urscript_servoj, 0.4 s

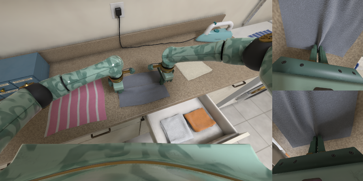R joints 87 23 -119 75 112 -68 -32, 504 -158 916, 0 1 -100, 97 23 0, 4. L joints 55 23 -73 89 89 -108 19, 443 95 916, 1 -1 -100, -97 -23 -1, 7. Torso joints 439. Base. Head 0 58. Camera 104 0 1462, 53 0 -85, 0 -100 0
servoj([1.5200, 0.3963, -2.0790, 1.3123, 1.9469, -1.1826, -0.5530]) # right
rq_move(246) # right
servoj([0.9606, 0.3965, -1.2694, 1.5530, 1.5616, -1.8891, 0.3300]) # left
rq_move(239) # left
set_torso([0.439])
set_base([0.000, 0.000, 0.0000])
set_head([-0.0005, 1.0133])

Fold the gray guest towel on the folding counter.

servoj([1.5280, 0.4046, -2.0792, 1.3276, 1.9461, -1.1863, -0.5459]) # right
rq_move(255) # right
servoj([0.9694, 0.3966, -1.2719, 1.5556, 1.5775, -1.9024, 0.3402]) # left
rq_move(242) # left
set_base([0.000, 0.000, 0.0005])
